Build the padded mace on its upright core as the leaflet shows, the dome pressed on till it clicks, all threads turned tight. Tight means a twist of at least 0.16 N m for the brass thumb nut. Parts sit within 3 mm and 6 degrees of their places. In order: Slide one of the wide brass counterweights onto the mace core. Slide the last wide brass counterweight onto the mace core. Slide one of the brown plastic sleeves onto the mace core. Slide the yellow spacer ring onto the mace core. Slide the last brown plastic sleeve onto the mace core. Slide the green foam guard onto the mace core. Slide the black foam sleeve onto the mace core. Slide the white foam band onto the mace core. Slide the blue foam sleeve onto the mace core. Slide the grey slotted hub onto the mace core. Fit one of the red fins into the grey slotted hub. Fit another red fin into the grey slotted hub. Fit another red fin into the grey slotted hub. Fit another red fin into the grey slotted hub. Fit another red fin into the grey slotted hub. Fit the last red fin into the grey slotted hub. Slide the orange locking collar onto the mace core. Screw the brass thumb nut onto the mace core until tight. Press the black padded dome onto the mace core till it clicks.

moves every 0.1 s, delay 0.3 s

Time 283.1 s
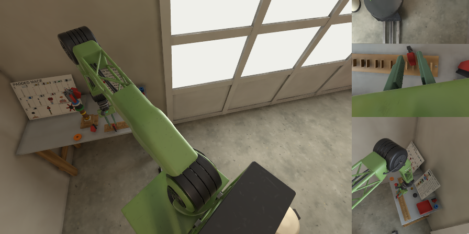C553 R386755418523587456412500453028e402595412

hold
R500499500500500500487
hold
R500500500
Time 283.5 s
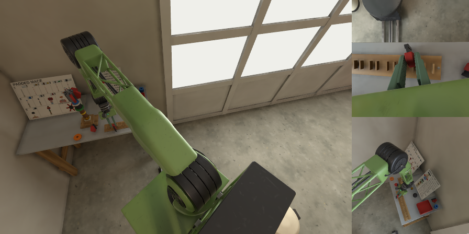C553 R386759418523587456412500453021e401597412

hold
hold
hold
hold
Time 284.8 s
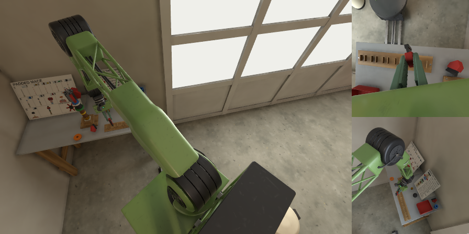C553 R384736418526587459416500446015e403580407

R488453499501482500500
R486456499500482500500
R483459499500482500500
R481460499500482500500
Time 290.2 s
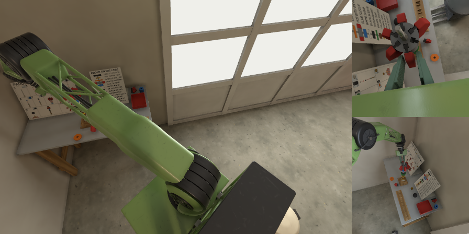C553 R321693436549586512525500403028e375581375

R509494483500490500500
R516505478500486500500
R518514477500484500500
R518519478499482500500
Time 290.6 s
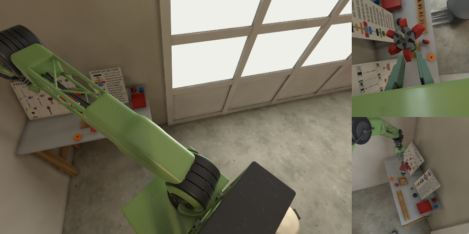C553 R320684430547586518536500407028e376570369

R516523481499482500500
R516524485500482501500
R516526489500481501500
R516527492500481500503
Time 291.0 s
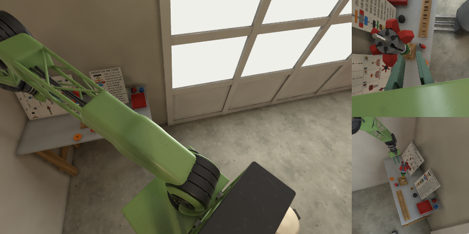C553 R327690422541587528557500418028e378561363

R515529494500482500500
R515531496500482500500
R516533499500482500500
R515537501500482500500
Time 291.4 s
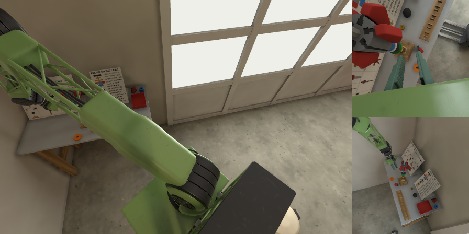C553 R334702418531587539578500437031e378557360

R515543502500482500500
R514547502500483500500
R511549502500487500500
R508548502500491500500
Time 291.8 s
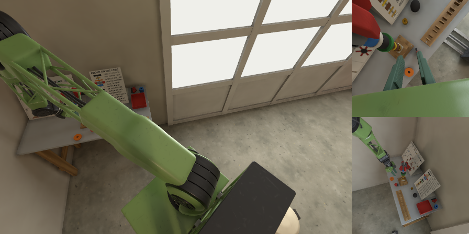C553 R342721417518587547593500464031e376563363

R505541501
R503531500
R501516500
hold
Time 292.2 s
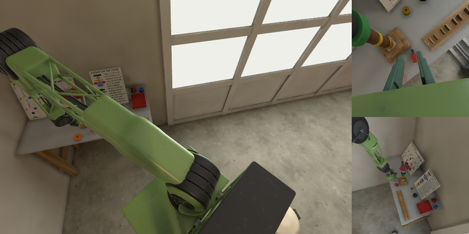C553 R346741418511587549598500478031e373578368

hold
hold
R499509499
R500519499
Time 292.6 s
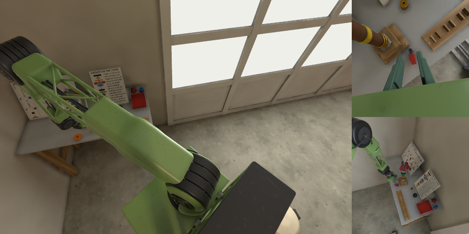C553 R346745418511587549598500478031e372581369

R500526500500499500500
R500528500500499500490
R500523500
R500516499
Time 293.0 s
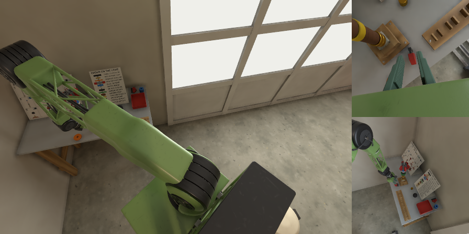C553 R346751418511587549598500478031e371585369

R500507500
R500502500
hold
R500500500500500500487
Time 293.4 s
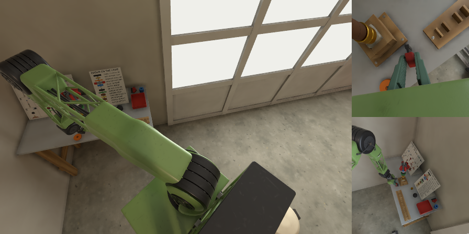C553 R346760418511587549598500479021e368594370

hold
hold
hold
hold
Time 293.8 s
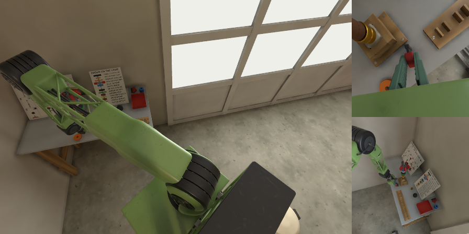C553 R346760418511587549598500479016e368594370

hold
R500483499
R500466499
R499452499
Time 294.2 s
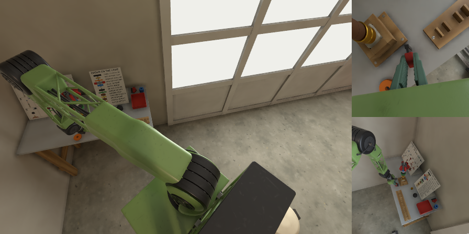C553 R346760418511587549598500479015e368594370

R498449499
R497446497500501500500
R497445496
R495445496
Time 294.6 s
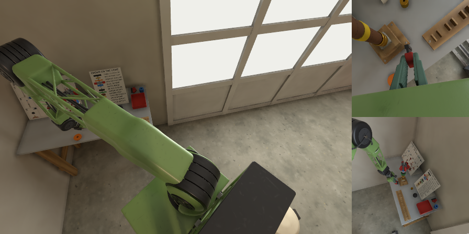C553 R346744417510587549598500479015e371583368

R494446495500502499500
R492447495
R489447496500502500500
R487447500500503500500
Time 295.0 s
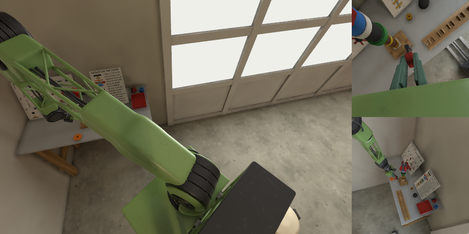C553 R344720416511587549598500478015e377562363

R485448504500504500500
R482451511500503500500
R481455518500502500500
R481462525500502500500
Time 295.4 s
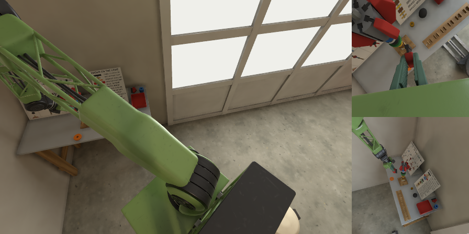C553 R338693415513586548596500473015e385542355

R481470529500502500500
R485484525
R490496518
R495501509
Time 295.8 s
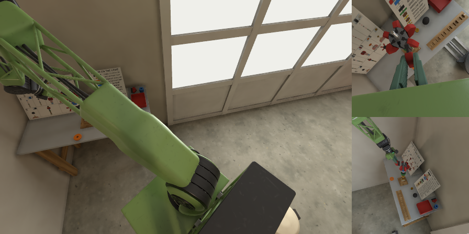C553 R330677424515587548595500470015e389537356

hold
hold
hold
hold
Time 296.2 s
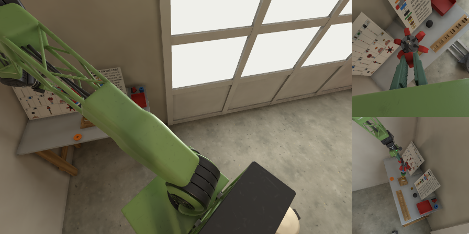C553 R327675430515587548595500470015e389539359

R500502501
R499504501
R499506501
R500506500
R500506500
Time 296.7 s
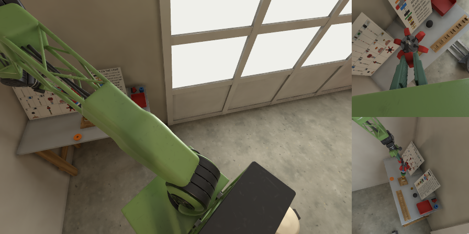C553 R327675430515587548595500470015e389540359

R500505500
R500503500
hold
hold
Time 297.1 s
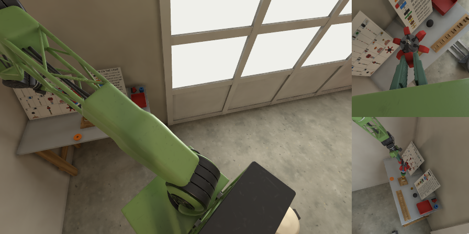C553 R326678430515587548595500470015e388542360

R500509500
R500519500
R500525500500499500500
R500525499500498500500
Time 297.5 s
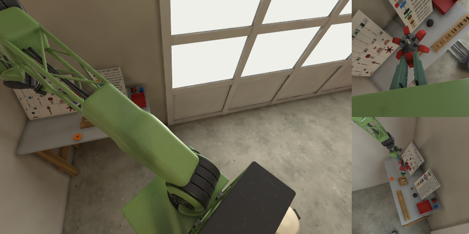C553 R326679430515587548595500470015e388542360

R501521500500498500500
R500517500500498500500
R500510500
hold
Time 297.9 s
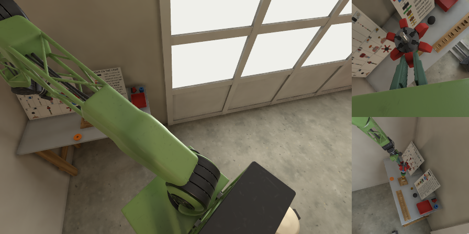C553 R327690430514587548596500472015e384549362

hold
hold
R501500500500498500500
R501500500500497500500
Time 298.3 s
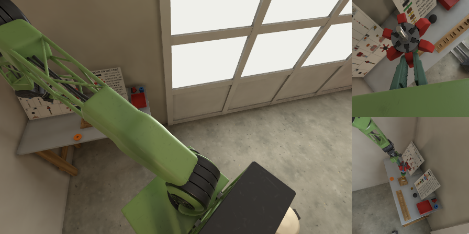C553 R327693430514587548596500473015e383550362

R501501500500498500500
hold
hold
R501501500500499500500
R501501499500498500500
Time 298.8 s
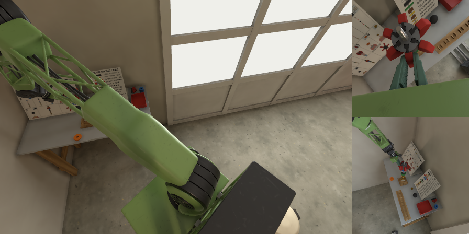C553 R327693430512586549597500476015e384550362

hold
R500501500499499500500
hold
hold
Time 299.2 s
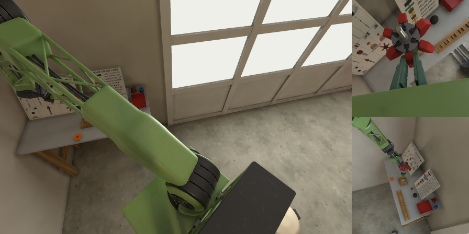C553 R327693430511586549597500477015e384549362

R500501500500500500513
hold
hold
hold
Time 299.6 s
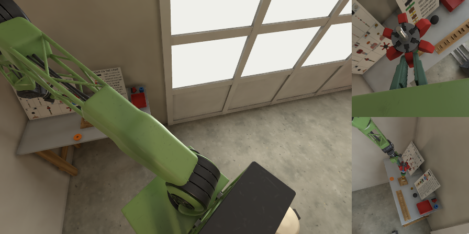C553 R327693430511587549598500478015e384549362

hold
hold
R498498494
R497498487
R496510481498501500500
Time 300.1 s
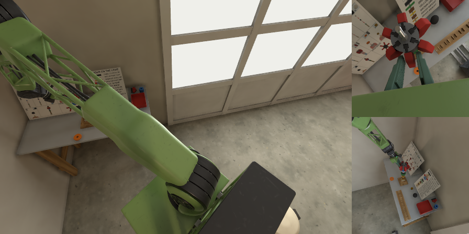C553 R327693430511587549598500478028e384549362

R496525478496502500500
R497538476494503501500
R497543473492503502515
R497546471490503503500
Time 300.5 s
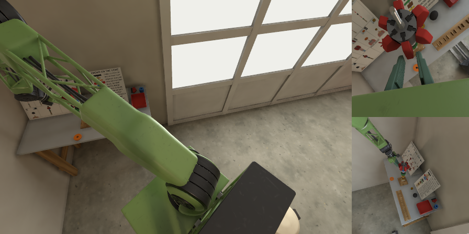C553 R326696424511588547597500477028e383549360

R496548471489503503532
R496548472486501504500
R494548475484500505520
R493548483485499505500
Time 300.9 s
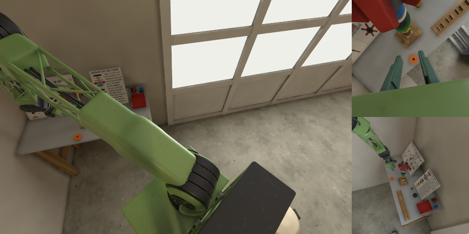C553 R324718410510594533596500472052e375563360

R491548490485498505500
R491546497486499504500
R492544501489499503500
R493535502493499502500
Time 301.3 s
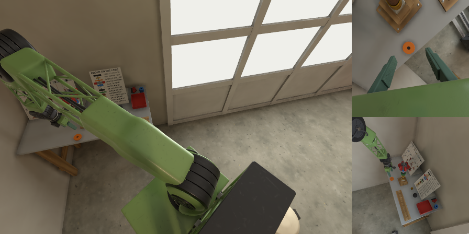C553 R322737402504599514596500473072e372573364

R496523502497499502500
R499511501
hold
hold
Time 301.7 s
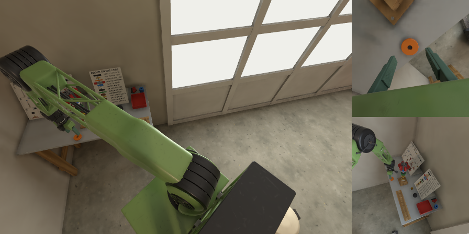C553 R318754402501600500597499474072e370591371

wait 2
R500508501
R500517501
R500523500
R500524500500500500489
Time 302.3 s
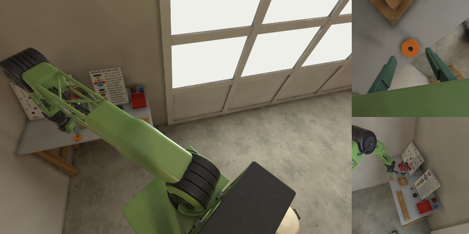C553 R318756402500600500597500475072e370593372

R500519500
R500514500
R500506500
R500502500
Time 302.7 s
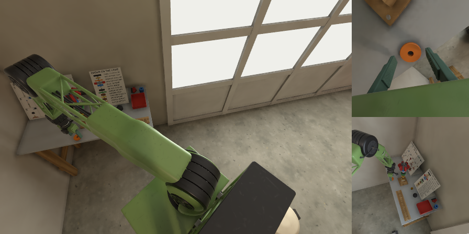C553 R318765402500600500597500475071e368601373

hold
R500500500500500500485
hold
hold
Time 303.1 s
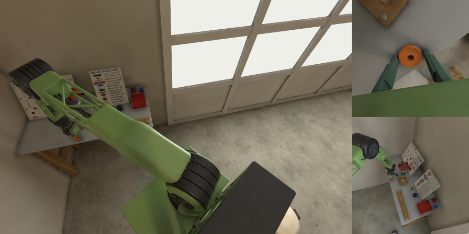C553 R318768402500600500597500475061e368605373

hold
hold
hold
hold
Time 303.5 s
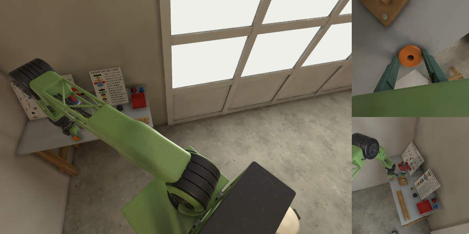C553 R318768402500600500597500475055e368605373

hold
R499486499
R497472497
R492459495
R488454492
R485451490
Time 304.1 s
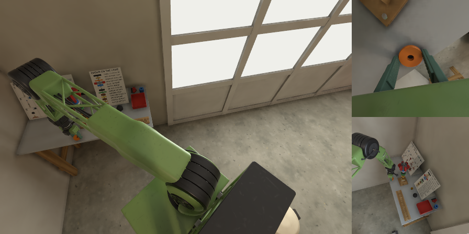C553 R318764402500600500597500475055e369599372

R484451490
R483452492
R483451494
R484450496
